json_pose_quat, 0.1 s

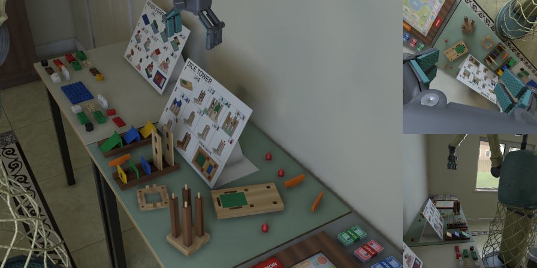R 426 -600 594, 0 0 -100, 0 100 0, 112. Base. Camera -478 -1326 1140, 64 50 -58, 61 -79 -2
{"arm": {"position": [0.426, -0.600, 0.594], "rotation": [0.001, 0.000, 1.000, 0.001], "gripper": 0.112}, "base": [0.000, 0.000, 0.000]}

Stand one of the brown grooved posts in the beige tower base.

{"arm": {"position": [0.425, -0.598, 0.594], "rotation": [0.001, 0.000, 1.000, 0.000]}, "base": [0.011, 0.000, -0.070]}
